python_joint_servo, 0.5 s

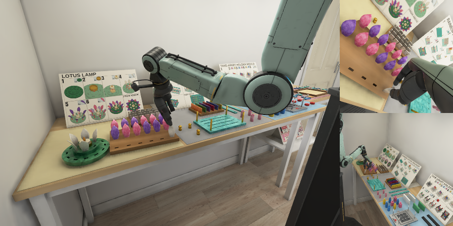R joints 15 2 107 -26 -104 33, 431 -172 84, -39 12 -91, 42 -86 -29, 3, tips 20 40 148, 22 73 150, 8 52 89, -14 48 80. Torso joints 832. Base. Camera 268 425 357, 24 -90 -36, -97 -25 -2
arm.servo_j([0.267, 0.035, 1.867, -0.453, -1.814, 0.580])
arm.gripper.move(0.003)
arm.move_thumb(0.020, 0.040, 0.148)
arm.move_index(0.022, 0.073, 0.150)
arm.move_middle(0.008, 0.052, 0.089)
arm.move_ring(-0.014, 0.048, 0.080)
torso.move(0.832)
base.move(0.000, 0.000, 0.000)

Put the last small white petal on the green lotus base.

arm.servo_j([0.267, 0.016, 1.851, -0.451, -1.784, 0.597])
